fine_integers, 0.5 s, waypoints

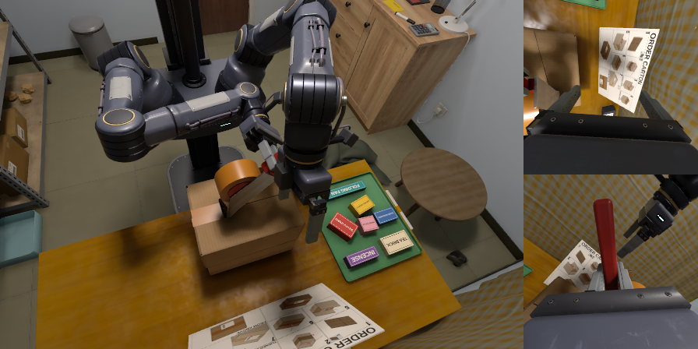R 533 88 390, 100 0 1, 0 -66 75, 22. L 670 70 436, 37 -9 -92, 93 0 37, 110. Base. Camera 838 -96 918, -47 23 -85, 34 94 7
53341,8842,39027,17159,7749,17284,2179,67031,7004,43618,19889,19616,2958,11000,0,0,0

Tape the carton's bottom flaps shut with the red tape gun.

53256,17332,36049,15827,9205,15926,15,65008,5818,41280,20175,19921,2466,11000,6,-1,1
